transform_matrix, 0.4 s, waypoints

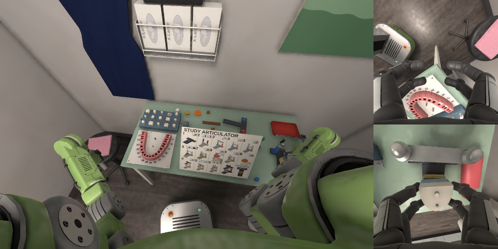R 307 -654 909, -2 -10 -99, -34 -93 10, 55, tips 18 -35 146, 18 36 146, -18 27 145, -18 -27 145. L 392 424 927, 0 0 -100, 80 60 0, 37, tips 18 26 130, 18 -26 131, -18 -26 130, -18 26 130. Base. Head -7 56. Camera 103 -10 1675, 56 -7 -83, -12 -99 0
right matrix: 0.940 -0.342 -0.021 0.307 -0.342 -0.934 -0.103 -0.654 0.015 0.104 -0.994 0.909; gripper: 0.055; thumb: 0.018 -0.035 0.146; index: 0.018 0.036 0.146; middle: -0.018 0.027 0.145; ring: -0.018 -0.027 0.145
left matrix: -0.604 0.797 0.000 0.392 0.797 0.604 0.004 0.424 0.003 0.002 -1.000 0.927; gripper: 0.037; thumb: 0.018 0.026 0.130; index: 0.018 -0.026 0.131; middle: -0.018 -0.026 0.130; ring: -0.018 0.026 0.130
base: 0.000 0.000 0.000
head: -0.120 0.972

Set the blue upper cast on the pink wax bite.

right matrix: 0.940 -0.341 -0.022 0.307 -0.342 -0.934 -0.101 -0.653 0.014 0.102 -0.995 0.907; gripper: 0.059; thumb: 0.019 -0.038 0.146; index: 0.018 0.037 0.146; middle: -0.018 0.029 0.145; ring: -0.018 -0.029 0.146
left matrix: -0.604 0.797 -0.001 0.392 0.797 0.604 0.004 0.424 0.004 0.002 -1.000 0.927; gripper: 0.036; thumb: 0.018 0.026 0.129; index: 0.018 -0.026 0.130; middle: -0.018 -0.025 0.130
